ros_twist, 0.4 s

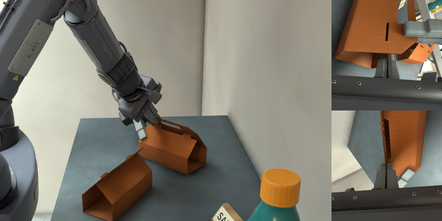R 497 68 119, 52 36 -77, -64 -44 -63, 1. L 469 83 62, 5 -90 -44, -57 -39 72, 1. Base. Camera 209 -1032 581, 26 90 -36, 96 -28 0

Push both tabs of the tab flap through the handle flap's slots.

right_twist: {linear: {x: -0.009, y: -0.009, z: -0.010}, angular: {x: 0.04, y: -0.05, z: 0.00}}
right_gripper: {position: 0.000}
left_twist: {linear: {x: 0.003, y: 0.002, z: -0.005}, angular: {x: -0.03, y: 0.05, z: 0.00}}
left_gripper: {position: 0.000}
cmd_vel: {linear: {x: 0.000, y: 0.000}, angular: {z: 0.000}}
